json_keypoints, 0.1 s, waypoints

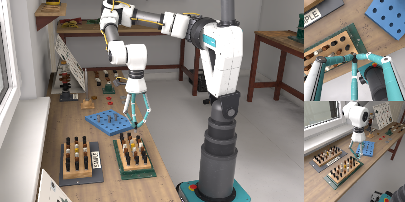R 390 -5 93, 0 -1 -100, -87 -49 0, 7, tips 0 -9 199, 9 6 199, -9 6 199. Base. Camera 690 1234 700, -26 -89 -37, -96 27 2
{"arm": {"points": [390.2, -3.9, 212.7, 402.4, 1.8, 92.6, 378.4, -11.6, 92.7], "thumb": [0.0, -8.8, 198.9], "index": [9.3, 5.8, 198.7], "middle": [-9.1, 5.7, 198.8]}, "base": [0.0, 0.0, 0.000]}

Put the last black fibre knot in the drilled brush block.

{"arm": {"points": [388.3, 5.5, 194.5, 397.7, 10.3, 74.6, 380.2, 0.5, 74.5], "thumb": [0.0, 2.9, 194.8], "index": [-5.3, -3.2, 192.5], "middle": [5.5, -3.4, 192.5]}, "base": [0.0, 0.1, 0.000]}
